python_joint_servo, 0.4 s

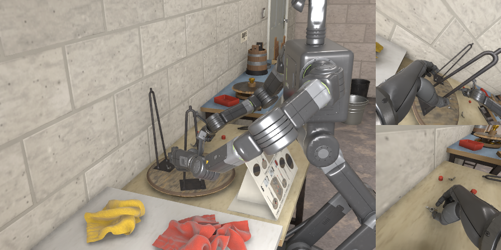R joints 16 41 -43 96 -6 -92 151, 434 -392 22, 52 -11 -85, -20 -98 0, 7, tips 15 31 124, 15 62 126, 6 43 75, -10 40 66, -22 39 60. L joints 81 54 -121 96 47 29 108, 452 105 218, -19 -95 -23, -98 19 4, 80, tips 15 1 124, 21 -94 125, 4 -94 126, -13 -95 122, -27 -95 107. Torso joints 331. Base. Camera 381 1360 818, 5 -93 -37, -100 -4 -4
right.servo_j([0.271, 0.716, -0.745, 1.668, -0.101, -1.605, 2.640])
right.gripper.move(0.007)
right.move_thumb(0.015, 0.031, 0.124)
right.move_index(0.015, 0.062, 0.126)
right.move_middle(0.006, 0.043, 0.075)
right.move_ring(-0.010, 0.040, 0.066)
right.move_little(-0.022, 0.039, 0.060)
left.servo_j([1.412, 0.939, -2.120, 1.683, 0.812, 0.509, 1.884])
left.gripper.move(0.080)
left.move_thumb(0.015, 0.001, 0.124)
left.move_index(0.021, -0.094, 0.125)
left.move_middle(0.004, -0.094, 0.126)
left.move_ring(-0.013, -0.095, 0.122)
left.move_little(-0.027, -0.095, 0.107)
torso.move(0.331)
base.move(0.000, 0.000, 0.000)

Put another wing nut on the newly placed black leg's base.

right.servo_j([0.269, 0.710, -0.746, 1.657, -0.106, -1.595, 2.643])
right.gripper.move(0.003)
right.move_thumb(0.015, 0.034, 0.124)
right.move_index(0.016, 0.058, 0.126)
right.move_little(-0.021, 0.039, 0.060)
left.servo_j([1.412, 0.938, -2.120, 1.681, 0.812, 0.510, 1.885])
left.move_ring(-0.013, -0.094, 0.122)
